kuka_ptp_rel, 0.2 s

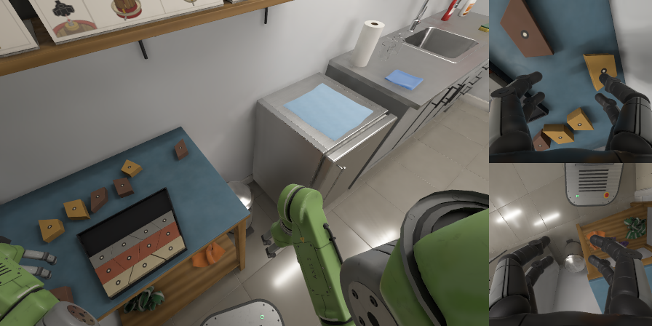R joints -2 -62 66 110 118 150 30, 274 -189 66, 0 0 -100, 0 100 0, 60, tips 18 -38 146, 18 38 147, -18 38 147, -18 -38 147. L joints 43 -8 65 55 123 140 -16, 397 515 73, 1 7 -100, 14 99 7, 87, tips 18 52 147, 18 -51 146, -18 -51 146, -18 51 146. Torso joints 786. Base. Camera 104 -19 726, 59 -17 -79, -28 -96 0

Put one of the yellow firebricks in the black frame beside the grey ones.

R: PTP_REL {A1 0.01, A2 0.07, A3 -0.05, A4 -0.05, A5 0.03, A6 -0.03, A7 0.01}
R: GRIP(59.6)
L: PTP_REL {A1 2.42, A2 8.39, A3 -5.59, A4 -4.60, A5 0.47, A6 -2.88, A7 13.87}
L: GRIP(87.1)
